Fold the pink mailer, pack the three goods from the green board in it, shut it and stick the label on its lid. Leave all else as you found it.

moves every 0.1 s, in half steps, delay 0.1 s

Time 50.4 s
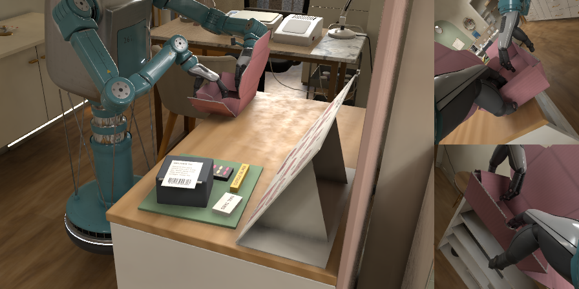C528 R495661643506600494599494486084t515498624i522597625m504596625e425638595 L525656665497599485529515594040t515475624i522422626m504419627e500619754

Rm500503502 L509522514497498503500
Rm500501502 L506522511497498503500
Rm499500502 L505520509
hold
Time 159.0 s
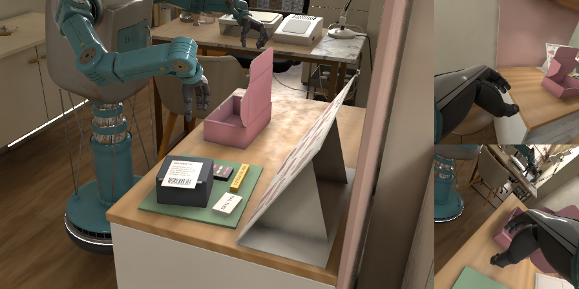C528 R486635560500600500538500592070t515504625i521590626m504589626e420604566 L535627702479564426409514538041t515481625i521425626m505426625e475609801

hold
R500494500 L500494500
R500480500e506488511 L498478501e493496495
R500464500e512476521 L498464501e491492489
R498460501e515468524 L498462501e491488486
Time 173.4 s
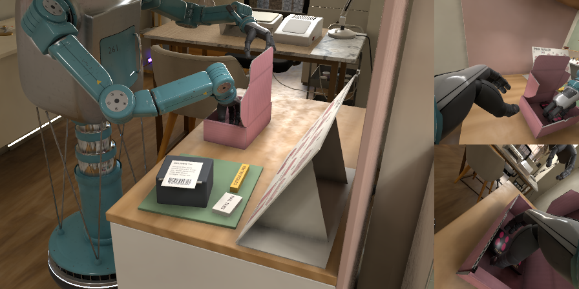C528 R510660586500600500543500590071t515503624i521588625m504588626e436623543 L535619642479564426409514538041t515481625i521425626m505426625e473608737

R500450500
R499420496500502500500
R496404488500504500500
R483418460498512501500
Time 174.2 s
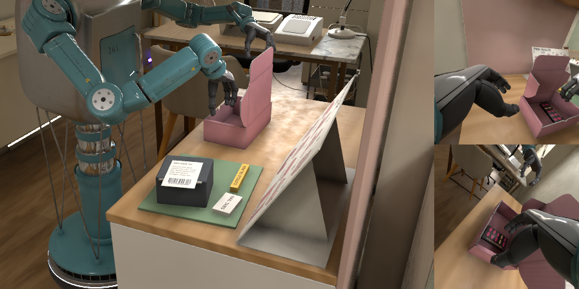C528 R503636569500600500558500582069t515505624i521588625m504589626e432618531 L535619641479563426409514538041t515481625i521425626m505426625e473608737

R465496387500548500500
R467498387500554500500
R472500386498556501500
R487500386498556501500
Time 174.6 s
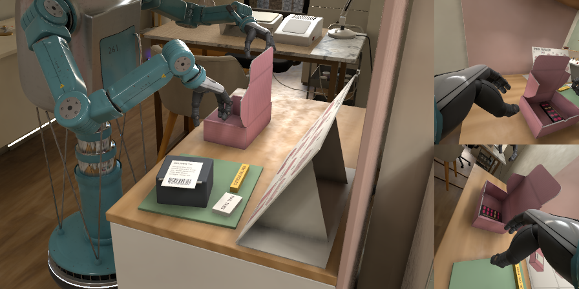C528 R495635542500600500586500551069t515505624i521588625m504589626e413619517 L534619642479563426409514538041t515481625i521425626m505426625e473608737

R507500388500556500500
R528500389500556500500
R541502392498556501500
R548500391498558501500
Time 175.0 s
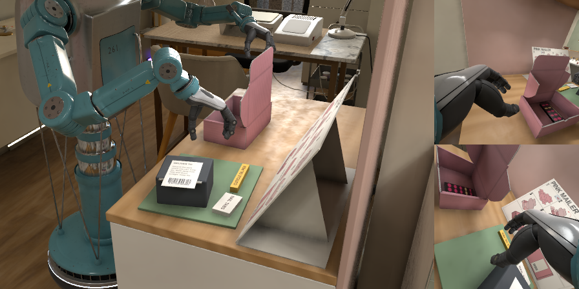C528 R499635518500600500599500512069t515505624i521588625m504589626e410616514 L534619642479564426409514538041t515481625i521425626m505426625e473608737

R548500391499558498500
R548500391499556498500
R546504395497554500500
R540524416497546500500
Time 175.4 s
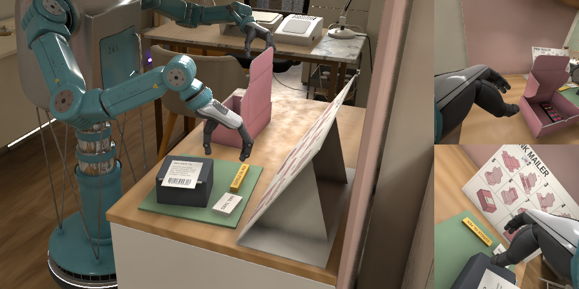C528 R507635498500600501597501475069t515505624i521588625m504589626e416613515 L534619641479564426409514538041t515481625i521425626m505426625e473608737

R530546439497532500500
R518558468497516500500
R508556491499506498500
R501538502
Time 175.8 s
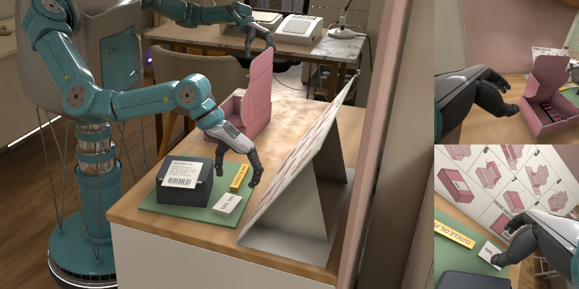C528 R512646486500600501589500455069t515505624i521588625m504589626e423612518 L535619642479564426409514538041t515481625i521425626m505426625e473608737

hold
hold
R501500502
R501502502t500502500i500498500m500498500
R497516505t500505500i500497500
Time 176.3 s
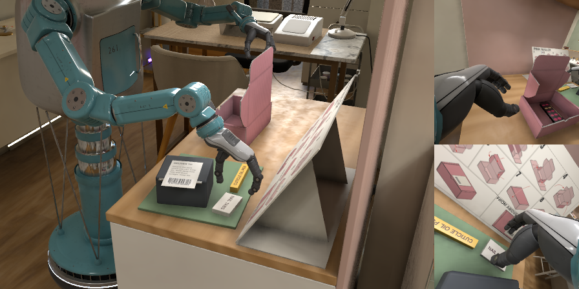C528 R512648486500600500589500455068t515505624i521588625m504588626e423613518 L535619642479564426409514538041t515481625i521425626m505426625e473608737

R491532508500502500500t500502500i500498500
R491542505t500506500i500496500m500498500
R493540504t500499500i500501500m500499500
R497534503i500501500
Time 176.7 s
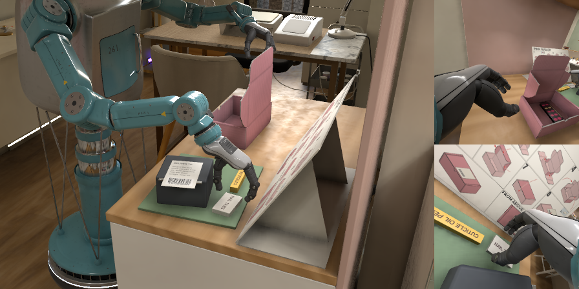C528 R511655488500600500589500454061t516510624i521585625m504586626e420616519 L535619642479564426409514538041t515481625i521425626m505426625e473608737

R498524501
R500512500
R500504500
hold
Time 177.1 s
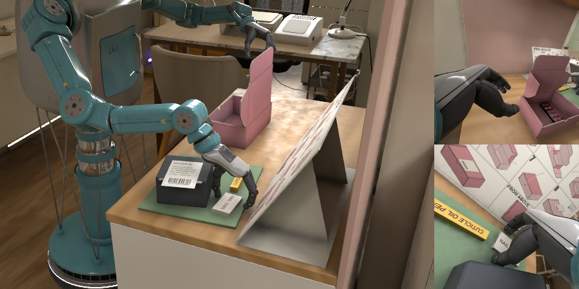C528 R510659488500600500589500454064t515507624i521586625m504586626e420617520 L535619642479564426409514538041t515481625i521425626m505426625e473608737

hold
Rt500505500i500495500m500495500
hold
Rt500505500i500495500m500495500
Rt500504500i500495500m500495500
Rt500504500i500495500m500495500
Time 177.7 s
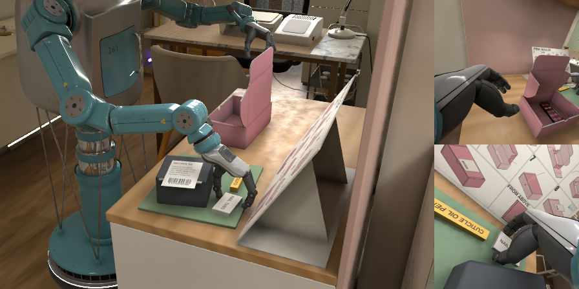C528 R510659488500600500589500454055t515512624i521581625m504581626e420617520 L535619642479564426409514538041t515481625i521425626m505426625e473608737

Rt500504500i500495500m500494500
Rt500504500i500495500m500494500
Rt500504500i500495500m500494500
Rt499500500i500495500m500497500
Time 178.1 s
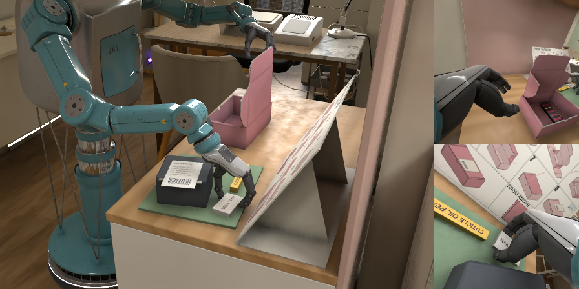C528 R510659488500600500589500454044t516516624i521575625m504574626e420617520 L535619642479564426409514538041t515481625i521425626m505426625e473608737

Rt500502500i500499500
Rt500508499i500497499m500498499
Rt501514498i500495499m500496499
R500488500t501515497i499493498m500496498
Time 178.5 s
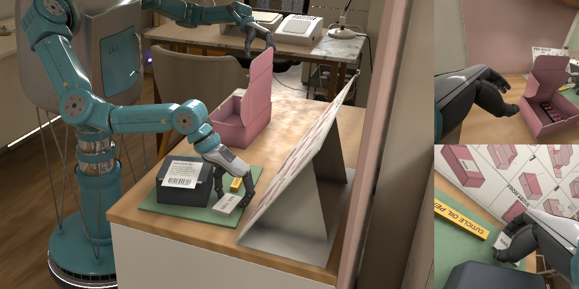C528 R510659488500600500589500454041t515517624i521573625m504573626e420617520 L535619642479564426409514538041t515481625i521425626m505426625e473608737

R503468497i499491498m500494498
R507438496m500493498
R512412496
R507408505t500514498
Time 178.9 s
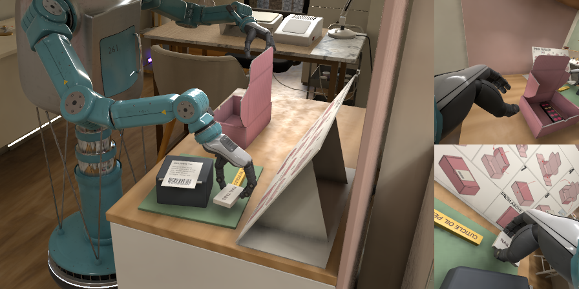C528 R512647487500600500589500454040t516518624i521572625m504572625e422613518 L535619642479564426409514538041t515481625i521425626m505426625e473608737

R495422525
R480448552
R466476579
R458496594e463532499
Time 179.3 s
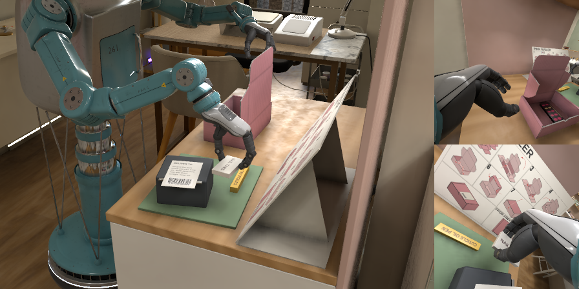C528 R508635497501600500589499454040t515518624i521572625m504572625e420614517 L535619642479564426409514538041t515481625i521425626m505426625e473608737

R456502601
R456502601501498502500
R456502601
R458502601
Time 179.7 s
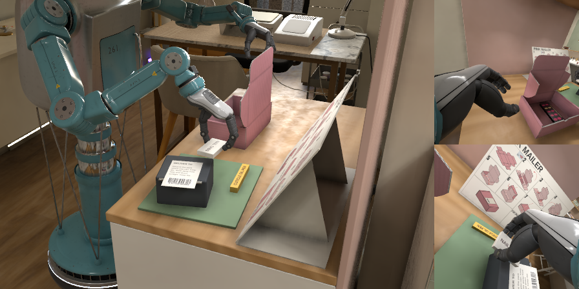C528 R499635519501600500589499455040t515518624i521572625m504572625e413620519 L535619642479563426409514538041t515481625i521425626m505426625e473608737

R463502603
R477502604
R498502605501498502500
R516502605
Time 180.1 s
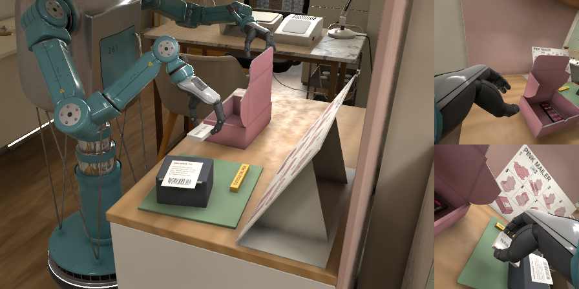C528 R494635538501600500589499455040t515518624i521572625m504572625e414625523 L534619642479564426409514538041t515481625i521425626m505426625e473608737

R526500605
R532500606
R536502605
R542506600500498500500e559484553
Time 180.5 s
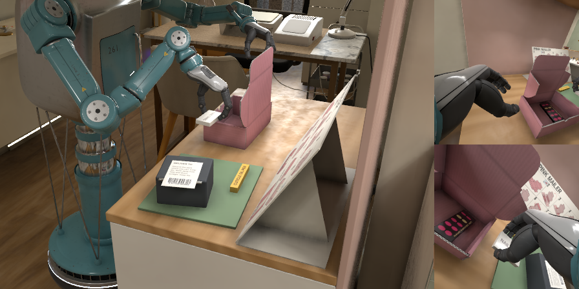C528 R500635560500600500590500456040t515518624i521572625m504572625e426627535 L534619642479564426409514538041t515481625i521425626m505426625e473608737

R548508597e560464536
R551508595e564450531
R553508594e563444533
R555510592e558450549
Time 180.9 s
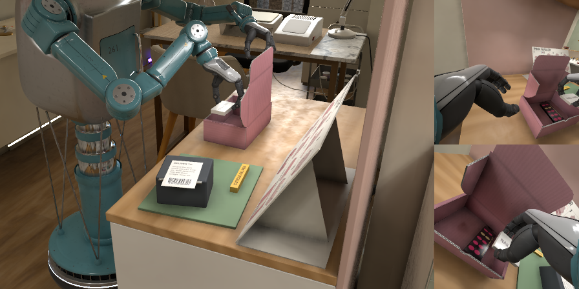C528 R512637584500600500590500456040t515518624i521572625m504572625e443617546 L535619642479564426409514538041t515481625i521425626m505426625e473608737

R556510594e552454564
R548508585e544454560
R537506565e534458545
R524504539e520470528
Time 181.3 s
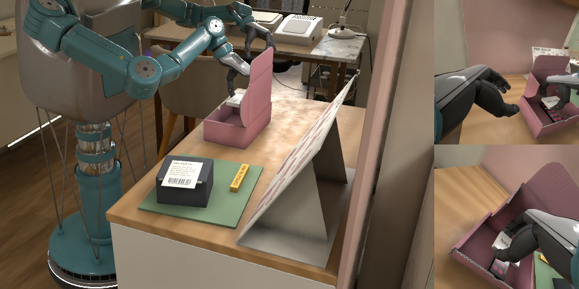C528 R522639601500600499590500456040t515518624i521572625m504572625e452607559 L535619642479564426409514538041t515481625i521425626m505426625e473608737

hold
R501500504
hold
hold
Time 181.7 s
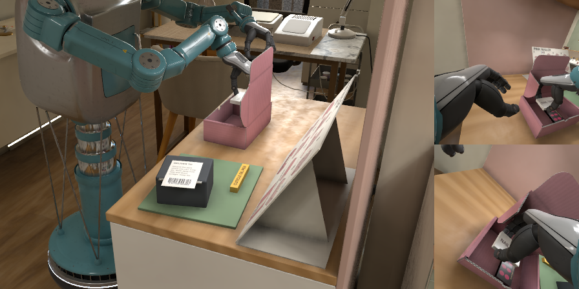C528 R524639603500600500590500456040t515518624i521572625m504572625e453605560 L534619642479564426409514538041t515481625i521425626m505426625e473608737

R501522502e500500497
R503546503e499500496
R504556502e498500494
R501556502e499502496
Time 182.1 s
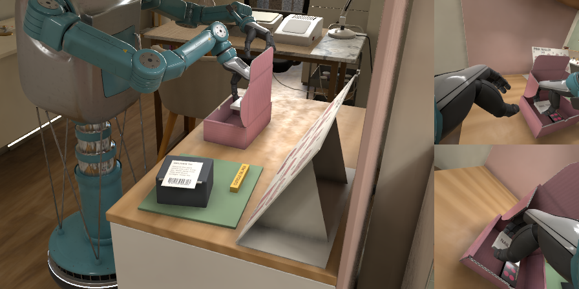C528 R524647604500600500590500456040t515518624i521572625m504572625e453606559 L535619642479564426409514538041t515481625i521425626m505426625e473608737

R500556500e499502496
R499554498e500500497
R499544498
R500530500e500500500
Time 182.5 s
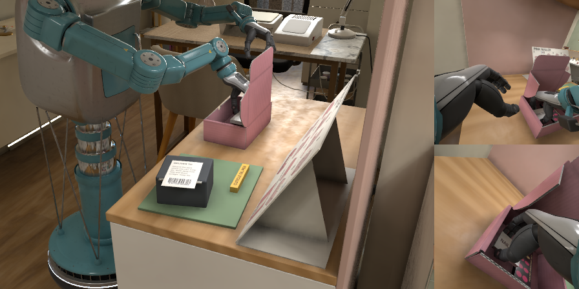C528 R524658604500600500590500456040t515518624i521572625m504572625e453606559 L535619642479564426409514538041t515481625i521425626m505426625e473608737

R500516500
hold
R500500500
hold
Rt500511498i500494499m500496499
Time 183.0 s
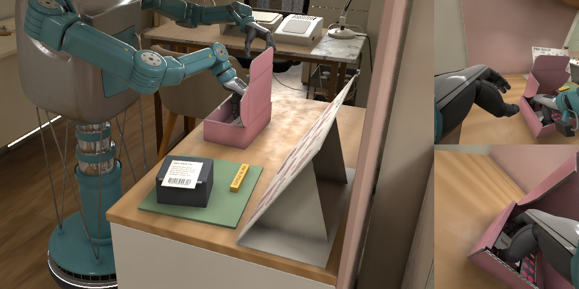C528 R524660604500600500590500456040t515517624i521572625m504572625e453606559 L535619642479564426409514538041t515481625i521425626m505426625e473608737

Rt500504500i500498500m500499500
R500498500t500499500i500501500m500501500
Rt500499500i500501500m500501500
Rt500499500i500502500m500502500
Rt500498500i500502500m500502500
Rt500495500i500506500m500507500
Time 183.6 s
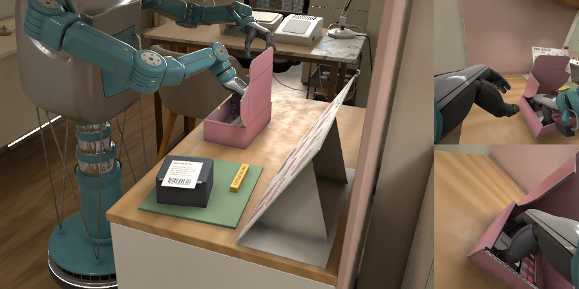C528 R524660604500600500590500456044t515515624i521575625m504574626e453606559 L535619642479564426409514538041t515481625i521425626m505426625e473608737

Rt500494500i500507500m500508500
Rt500497500i500506500
hold
R500496500
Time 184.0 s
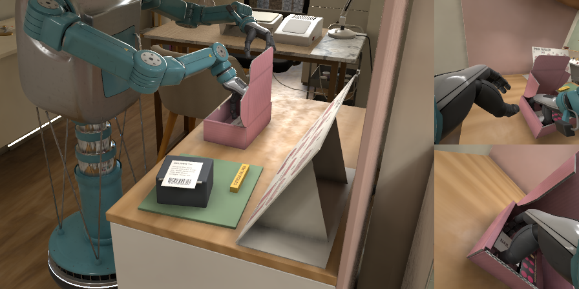C528 R524660604500600500590500456057t515510624i521582625m504582626e453606559 L535619642479564426409514538041t515481625i521425626m505426625e473608737

R500476500
R500448500e511466488
R497420497e518444480
R493406488e511450473
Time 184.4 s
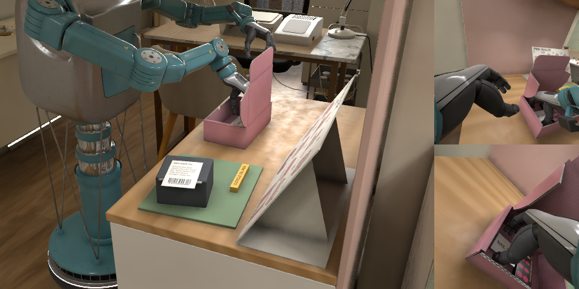C528 R524652604500600500590500457057t515511624i521582625m504583626e455599557 L535619642479564426409514538041t515481625i521425626m505426625e473608737

R477424459498498501500e495474447
R459452430498496501500
R448476408501496502500
R443486399
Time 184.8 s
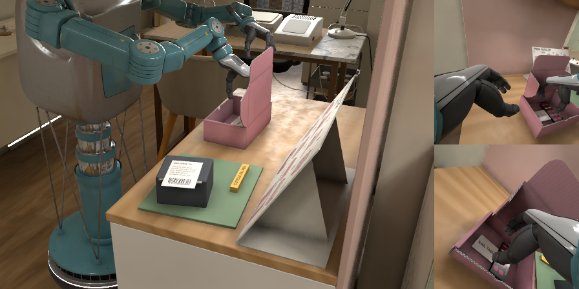C528 R519639596500600500591499458057t515511624i521582625m504583626e454596547 L535619642479563426409514538041t515481625i521425626m505426625e473608737

R439492397500498503500e439498397
R439492397498496501500e432490401
R444492393500496500500e421490407
R447494391501496502500e414490413
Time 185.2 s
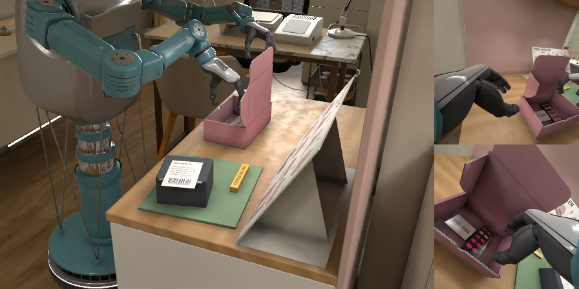C528 R505636571501600500592499460057t515511624i521582625m504583626e436595520 L535619642479563426409514538041t515481625i521425626m505426625e473608737

R456496389500496503500e411484423
R465500387498496501500
R475500387500496500500
R486502388500496500500
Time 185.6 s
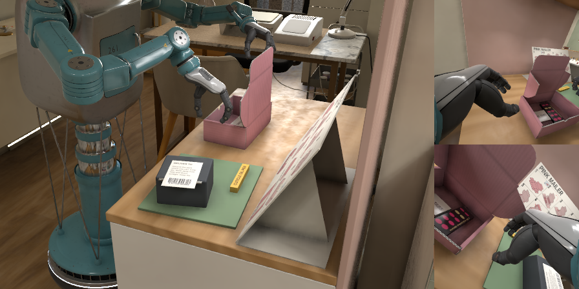C528 R497635550500600500593500463057t515511624i521582625m504583626e421593508 L535619642479563426409514538041t515481625i521425626m505426625e473608737

R519500397500496500500
R553500407500494500500
R575500415
R582504420500496500500e541490516
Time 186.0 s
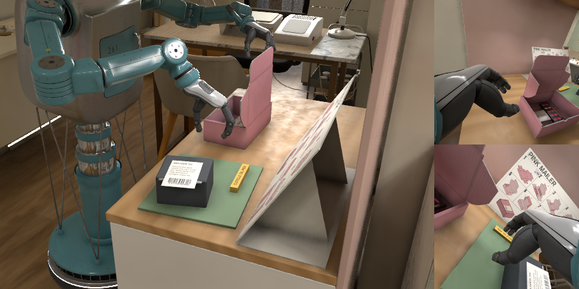C528 R500635528500600500594500466057t515511624i521582625m504583626e411591503 L534619642479564426409514538041t515481625i521425626m505426625e473608737

R571522435
R553544451499498498500
R529558476
R512556493
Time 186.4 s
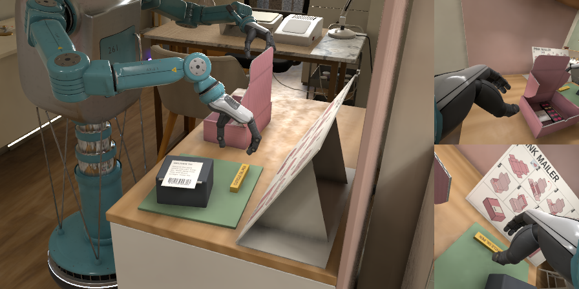C528 R515641513500600501595500469057t515511624i521582625m504583626e420592507 L535619642479564426409514538041t515481625i521425626m505426625e473608737

R501536502
R500514503
hold
hold
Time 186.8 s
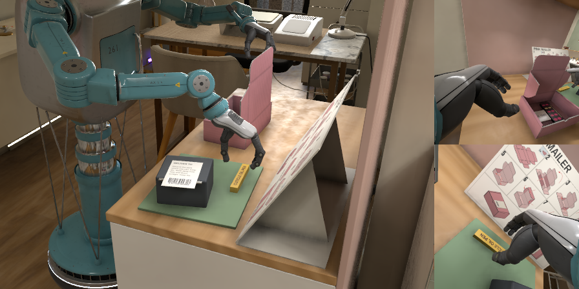C528 R516647513500600500595500469057t515511624i521582625m504583626e420594508 L535619642479564426409514538041t515481625i521425626m505426625e473608737

R501518502500498500500t500504500i500497500m500497500
R501536504t500510500i500492500m500491500
R500544503t500504500i500498500m500499499
R498540501t501514498i500492499m500496498
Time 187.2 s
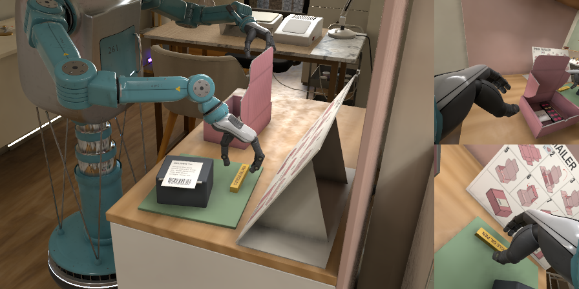C528 R516652513500600500595500470046t515516624i521577625m504577626e421597509 L535619642479564426409514538041t515481625i521425626m505426625e473608737

R500532500t500502500i500496500m500495500
R501524502t500503500i500496500m500496500
R500514500i500498501m500496501
Rt500508499i500495500m500499500
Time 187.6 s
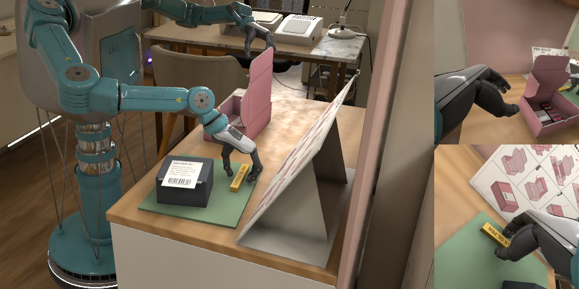C528 R516659513500600500595500470037t516521624i521573625m504574625e421600510 L535619642479564426409514538041t515481625i521425626m505426625e473608737

Rt501519495i500488497m500495498
R500500500t500501500i500498500m500499500
Rt499496502i500500501m500498501
Rt499491502i500504501m500497501
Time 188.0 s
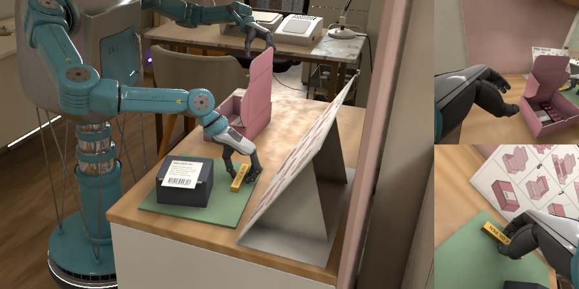C528 R516659513500600500595500470021t516532622i521566624m504570624e421600510 L535619642479564426409514538041t515481625i521425626m505426625e473608737

Rm500496500
Rt500498500m500495500
Rm500495500
Ri500501500m500495500
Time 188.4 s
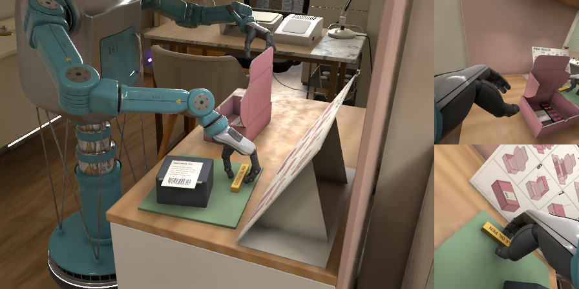C528 R516659513500600500595500470029t515524624i521569625m504566625e421600510 L535619642479564426409514538041t515481625i521425626m505426625e473608737

Rm500495500
Rm500495500
Ri500501500m500495500
Rm500495500
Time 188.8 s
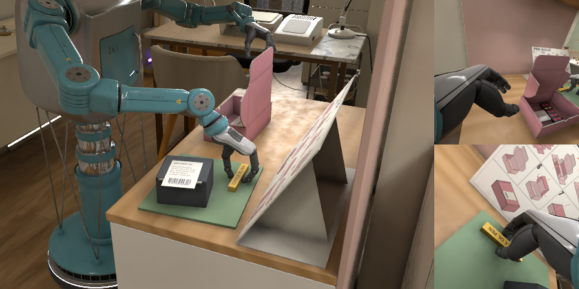C528 R516659513500600500595500470027t515524624i521570625m504560625e421600510 L535619642479564426409514538041t515481625i521425626m505426625e473608737

Rm500495500
Rm500495500
Rt500501500i500501500m500499499
Rt501506499i500497500m500499499
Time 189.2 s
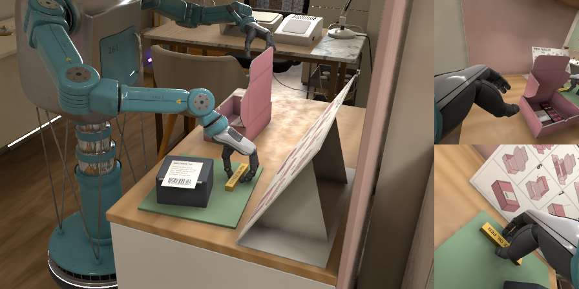C528 R516659513500600500595500470025t515523624i521571625m504555626e421600510 L535619642479564426409514538041t515481625i521425626m505426625e473608737

Rt501512498i500494499m500498498
Rt501514497i500492498m500496498
R500496500t500511498m500494498
R500476500i500496499m501491497
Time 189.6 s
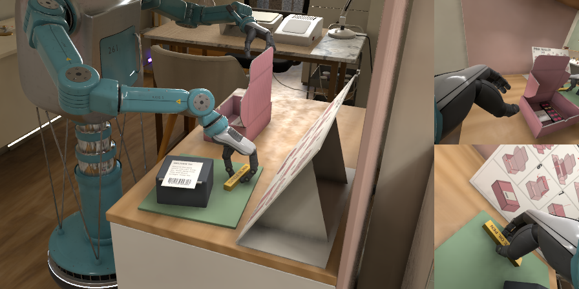C528 R516659513500600500595500470017t517529624i521564624m504557626e421600510 L534619642479564426409514538041t515481625i521425626m505426625e473608737

R500452500t498508498i500497500m501490496
R500422500t498509498i500496500m501489496e499462486
R498404504t498510498e500454484
R484412515
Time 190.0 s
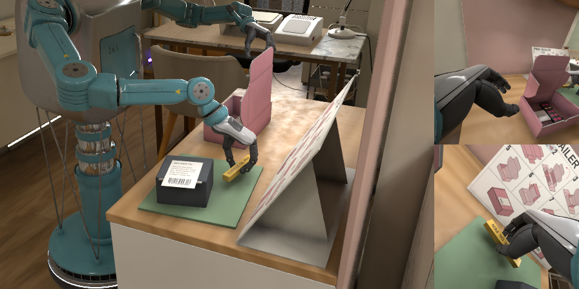C528 R516649513500600500595500470016t517529624i521563624m504556626e420595508 L535619641479564426409514538041t515481625i521425626m505426625e473608737

R467436532500502500500
R444466551498504501500
R428488567501504502500t497512496i500499499
R421500574501506502500
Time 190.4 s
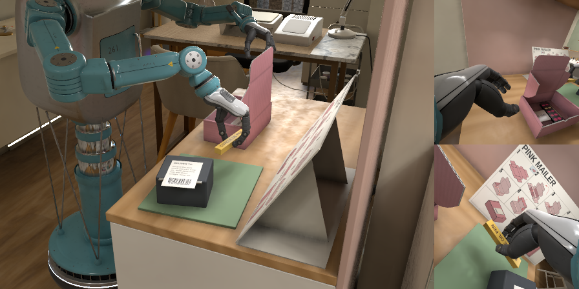C528 R507635522500600499595499468016t517528624i521562624m504556627e413590503 L535619642479563426409514538041t515481625i521425626m505426625e473608737

R430502578e478502492
R454502586501504502500e509504505
R485502595501506502500e543510521
R511502602501506502500e572516537
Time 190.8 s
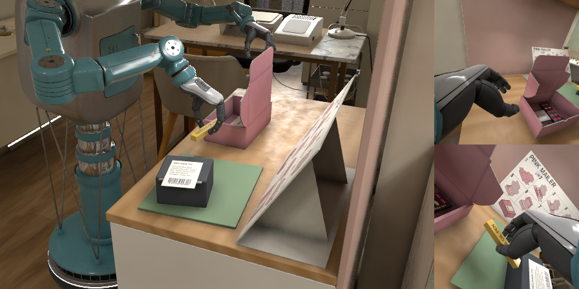C528 R495635536500600500594500465016t516529624i521562624m504556627e412591503 L534619641479564426409514538041t515481625i521425626m505426625e473608737

R525500606500504500500e584516550
R532502606498504501500e589516562
R539504602500504500500t497511497m501489494e585514570
R548508597500504500500e580512576
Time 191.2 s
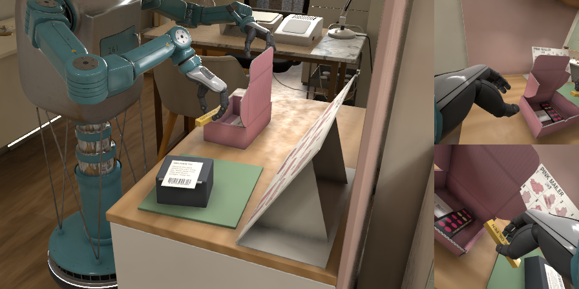C528 R499635559500600500592500461016t516529624i521562624m504556627e428594513 L535619641479564426409514538041t515481625i521425626m505426625e473608737

R556512594500504500500e575508583
R560512593500504500500t496511497i500499500m500490495e568506587
R558512587e559504588
R548510572502502499500e542502574
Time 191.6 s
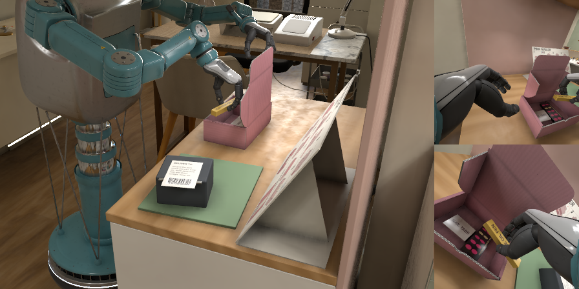C528 R513637582499600500591501458016t516529624i521562624m504556626e448596535 L535619642479564426409514538041t515481625i521425626m505426625e473608737

R535508552502502499500e527500555
R519504526
hold
hold
